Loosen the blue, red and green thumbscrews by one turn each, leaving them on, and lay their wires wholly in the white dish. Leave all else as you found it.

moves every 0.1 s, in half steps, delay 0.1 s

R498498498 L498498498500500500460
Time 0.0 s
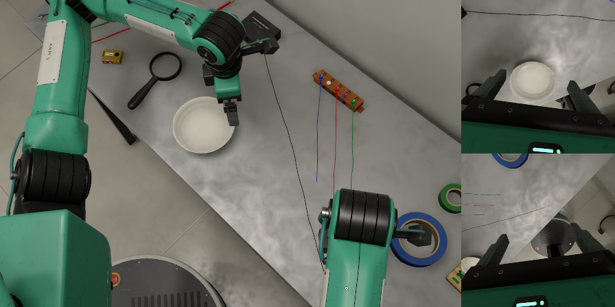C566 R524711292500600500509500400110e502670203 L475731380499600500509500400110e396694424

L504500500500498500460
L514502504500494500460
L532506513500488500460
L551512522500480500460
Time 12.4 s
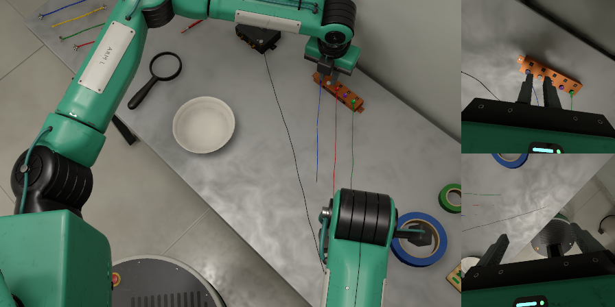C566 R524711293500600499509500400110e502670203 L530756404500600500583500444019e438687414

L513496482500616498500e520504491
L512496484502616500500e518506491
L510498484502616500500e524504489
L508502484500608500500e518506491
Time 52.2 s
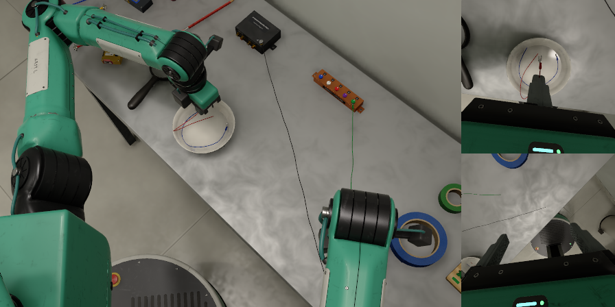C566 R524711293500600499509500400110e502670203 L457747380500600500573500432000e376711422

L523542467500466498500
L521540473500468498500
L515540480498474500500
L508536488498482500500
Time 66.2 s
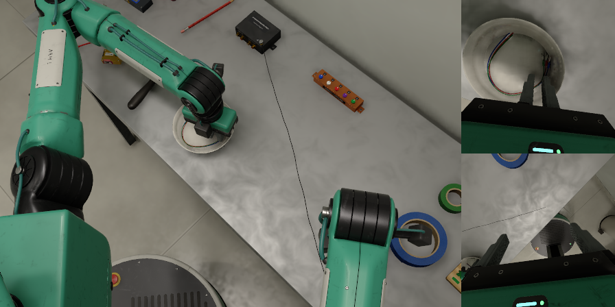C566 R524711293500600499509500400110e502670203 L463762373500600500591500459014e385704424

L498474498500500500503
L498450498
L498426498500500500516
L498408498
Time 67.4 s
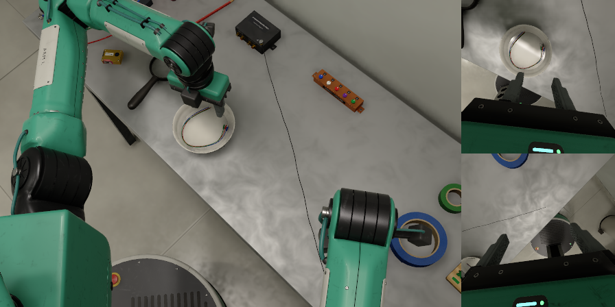C566 R524711293500600499509500400110e502670203 L463727373500600500591500459050e390699424

hold
hold
hold
L498500498
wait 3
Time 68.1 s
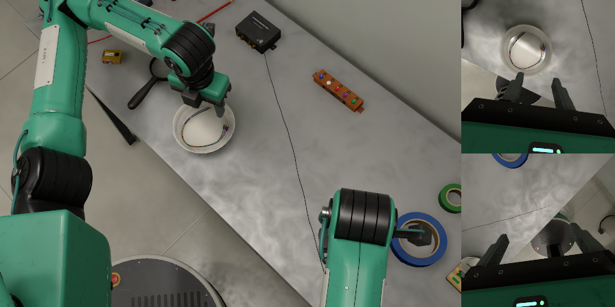C566 R524711293500600499509500400110e502670203 L463728373500600500591500459050e390699424

hold
hold
hold
hold
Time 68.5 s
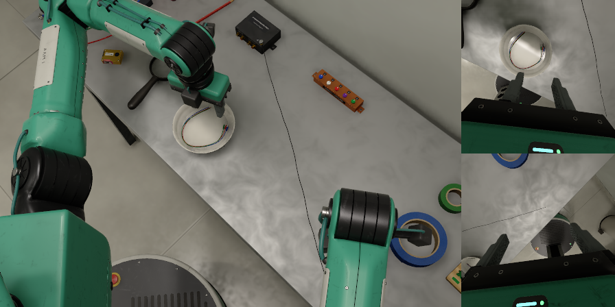C566 R524711293500600499509500400110e502670203 L463728373500600500591500459050e390699424

hold
hold
hold
hold
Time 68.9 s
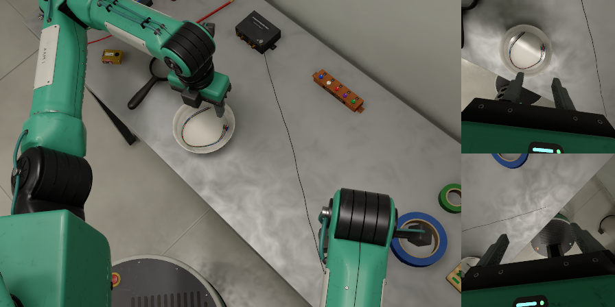C566 R524711293500600499509500400110e502670203 L463728373500600500591500459050e390699424

done
